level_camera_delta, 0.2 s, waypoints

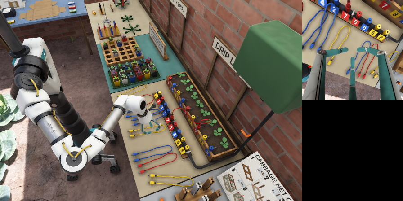R 0 1009 567, 26 96 6, 28 -2 -96, 34, tips 0 -24 200, 20 12 199, -20 12 200. Base. Camera 1156, -1 79 62, 100 1 0

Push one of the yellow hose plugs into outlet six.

R412547519491507543499t500500499i499500500m500500500 B500500500
